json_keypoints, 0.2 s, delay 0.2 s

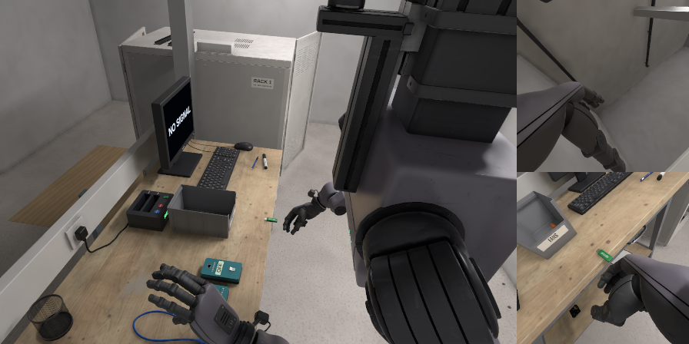R 162 -423 935, 38 69 -62, 53 -71 -46, 31, tips 15 24 124, 23 71 125, 5 70 125, -11 40 66, -27 38 59. L 388 132 1266, 96 -12 -25, -22 18 -96, 96, tips 15 12 123, 26 -105 124, 5 -106 125, -16 -106 122, -40 -102 103. Base. Camera 204 436 1788, 10 -82 -57, -99 -15 6
{"right": {"points": [117.0, -505.8, 1009.9, 148.3, -405.2, 947.1, 175.7, -441.7, 923.3], "thumb": [15.1, 23.8, 124.4], "index": [22.6, 70.9, 125.2], "middle": [5.0, 69.7, 125.1], "ring": [-11.3, 40.2, 65.9], "little": [-27.0, 37.5, 59.2]}, "left": {"points": [272.6, 147.2, 1295.4, 374.9, 142.8, 1210.0, 400.9, 121.7, 1321.1], "thumb": [15.0, 12.0, 123.1], "index": [25.9, -105.5, 124.4], "middle": [5.0, -106.2, 125.3], "ring": [-16.1, -106.3, 121.7], "little": [-39.7, -102.1, 103.2]}, "base": [0.0, 0.0, 0.000]}

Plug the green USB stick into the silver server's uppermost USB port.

{"right": {"points": [88.2, -531.6, 992.5, 150.7, -441.2, 938.3, 175.1, -481.1, 922.4], "thumb": [15.4, 24.8, 124.1], "index": [22.5, 68.4, 125.2], "middle": [5.0, 68.8, 125.8], "ring": [-11.3, 40.1, 66.1], "little": [-27.0, 37.5, 59.6]}, "left": {"points": [272.7, 147.0, 1295.4, 375.0, 142.8, 1210.1, 401.0, 121.6, 1321.1], "index": [25.9, -105.4, 124.4]}}
